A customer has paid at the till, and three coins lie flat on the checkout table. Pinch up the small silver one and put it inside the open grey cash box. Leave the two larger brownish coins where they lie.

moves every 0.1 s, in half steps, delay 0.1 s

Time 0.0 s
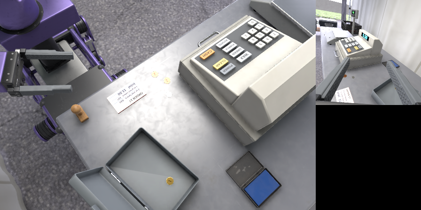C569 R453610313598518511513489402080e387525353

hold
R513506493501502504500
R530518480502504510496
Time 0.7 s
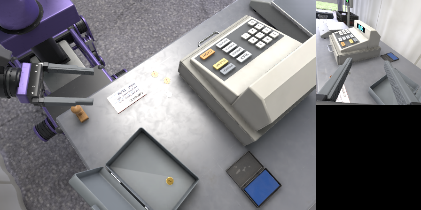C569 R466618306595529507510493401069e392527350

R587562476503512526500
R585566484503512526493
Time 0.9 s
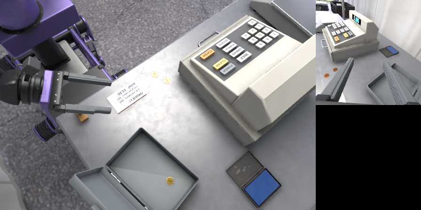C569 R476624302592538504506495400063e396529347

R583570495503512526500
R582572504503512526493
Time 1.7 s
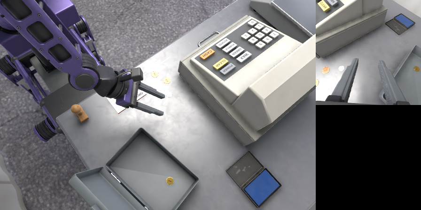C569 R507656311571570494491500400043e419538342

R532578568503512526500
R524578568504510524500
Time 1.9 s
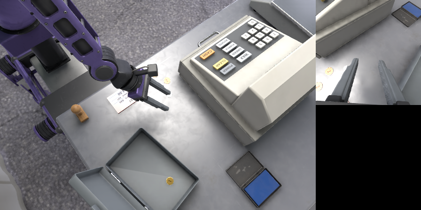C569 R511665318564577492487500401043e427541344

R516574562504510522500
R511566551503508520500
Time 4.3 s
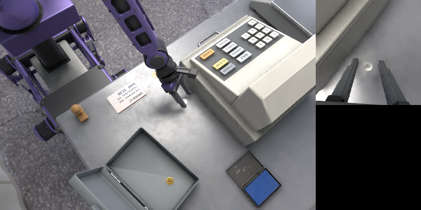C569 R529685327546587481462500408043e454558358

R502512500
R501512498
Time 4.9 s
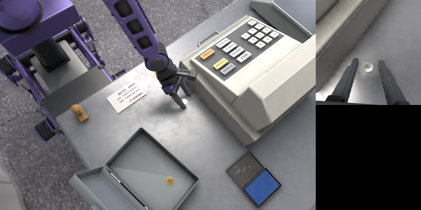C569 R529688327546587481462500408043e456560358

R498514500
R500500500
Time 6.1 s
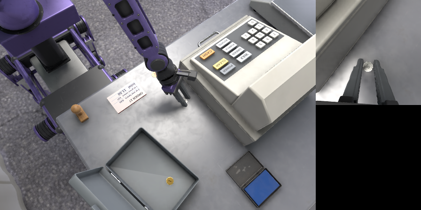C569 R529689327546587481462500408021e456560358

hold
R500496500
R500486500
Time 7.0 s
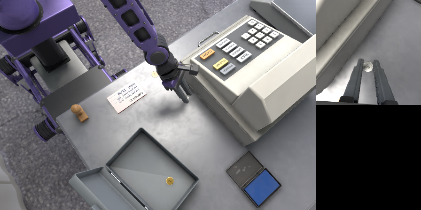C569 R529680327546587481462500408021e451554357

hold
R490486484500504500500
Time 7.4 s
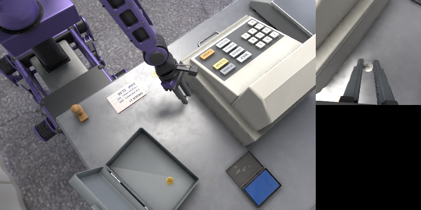C569 R527678324545587480460500408021e450554356

R458452434500514500500
R452454426500516500500
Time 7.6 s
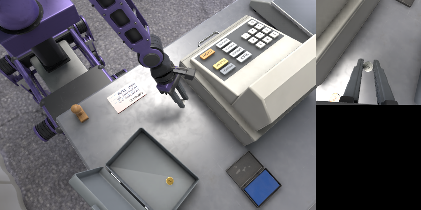C569 R524673318544587478456500410021e446551354

R451462422500516500500
R450470418500516500500
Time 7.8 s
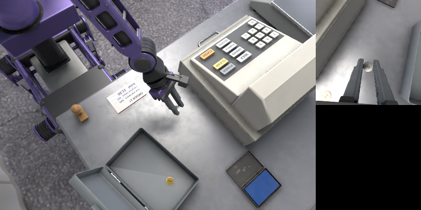C569 R518668310543587475450500413021e440547350

R447478415500518500500
R447488415500518498500
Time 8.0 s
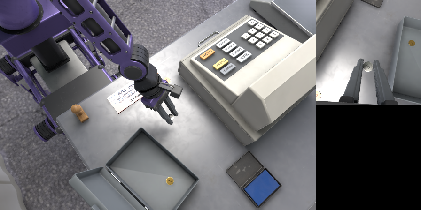C569 R513665301541587473445500416021e435546346

R447500415498516500500
R449514414498516500500
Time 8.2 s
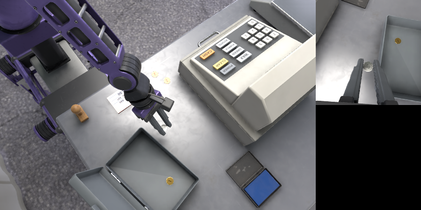C569 R507664292540587470440500420021e431545342

R452528417500516500500
R460548426500516500500
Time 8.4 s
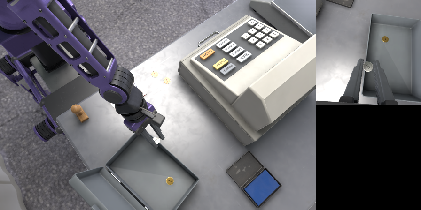C569 R502666282538587467435500424021e428547338

R467564436498516500500
R482568455498514499500
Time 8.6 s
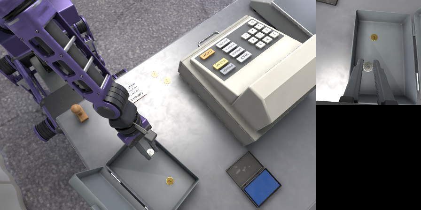C569 R498672274536587465431500428021e428550333

R490562470500512498500
R496552483500510500500
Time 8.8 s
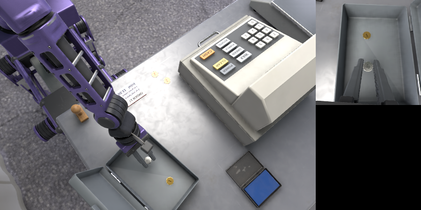C569 R496679270535586463427500432021e432555331

R500538492498508500500
R501524496
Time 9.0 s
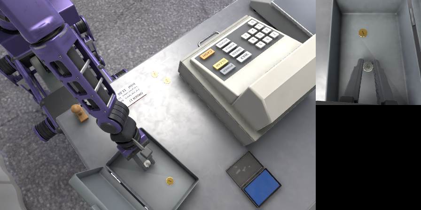C569 R496685268533586462425500434021e436560330

R501514498500502500500
R501506498
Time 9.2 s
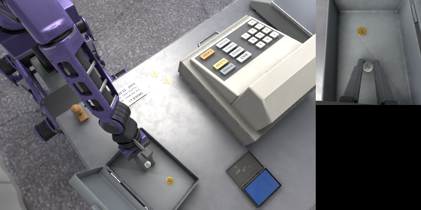C569 R496687268533586461424500435021e439562332

R500502500
hold
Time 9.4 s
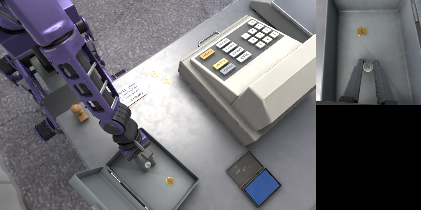C569 R496687268533586461424500435021e440563331

hold
R500500502500500500515
hold
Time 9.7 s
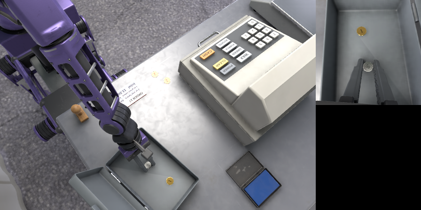C569 R496687268533586461424500435021e440563331

R500500500
hold
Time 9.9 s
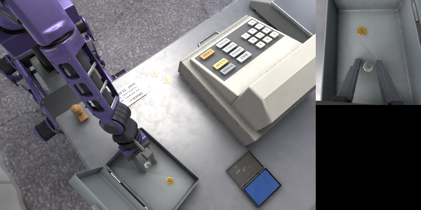C569 R496687268533586461424500435036e440563331

R500498500
R499488502
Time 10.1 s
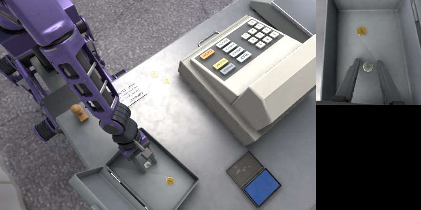C569 R496687268533586461424500435036e440563331

R495472505
R490452509
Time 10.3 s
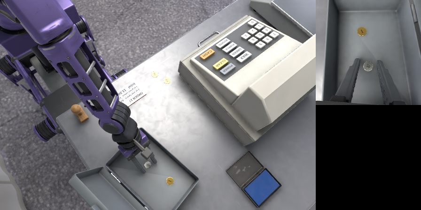C569 R496686268533586461424500435036e439562332

R487436514500500500511
R483424521
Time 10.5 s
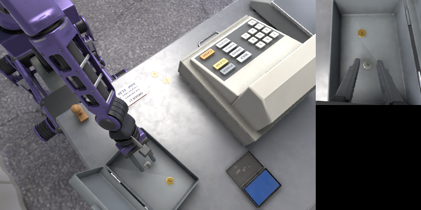C569 R495680270533586461424500435037e437558333

R477418524500500500518
R476416527
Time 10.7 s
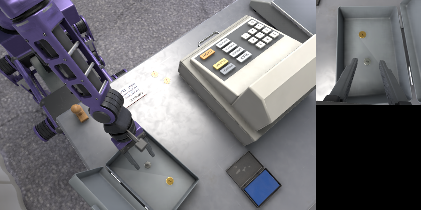C569 R493671272533586461424500435054e432552335

R473418530500500502517
R471420532
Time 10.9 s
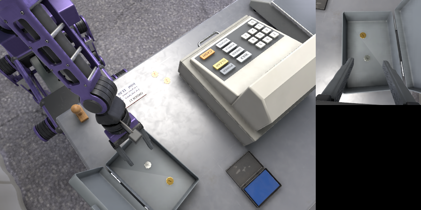C569 R490662275533586461424500435069e426545338

R469422533502500500503
R473436530
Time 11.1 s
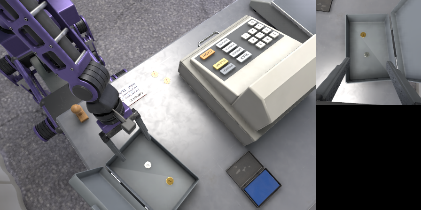C569 R486654279533586461424499435079e420538342

R479452524
R489474513
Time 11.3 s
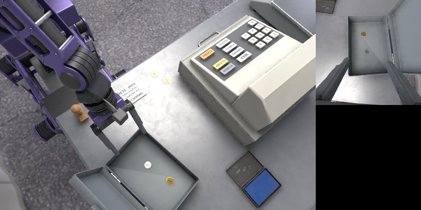C569 R483647282533586461424500435080e413534345

R497492503
hold
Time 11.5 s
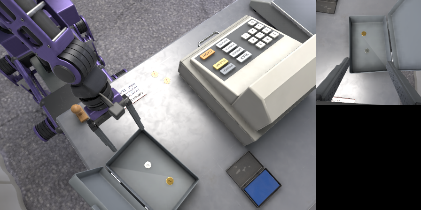C569 R482645283533586461424500435080e410532347

hold
hold
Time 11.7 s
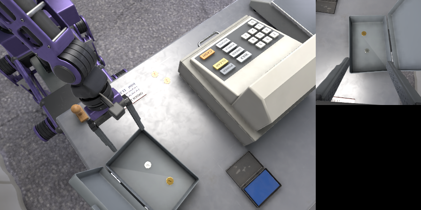C569 R482645283533586462424500435080e410532347

hold
hold
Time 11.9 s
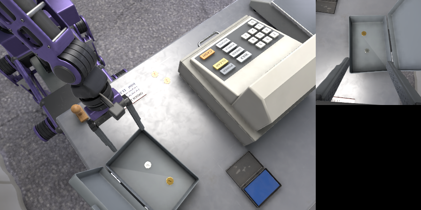C569 R483645283533586462424500435080e410532347

hold
hold
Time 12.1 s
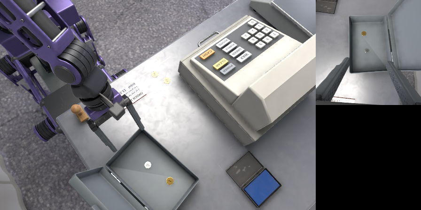C569 R483645283533586462424500435080e410532347

hold
hold
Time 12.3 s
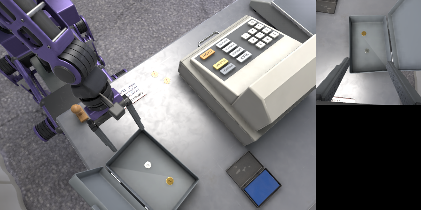C569 R483645283533586462424500435080e410532347

done
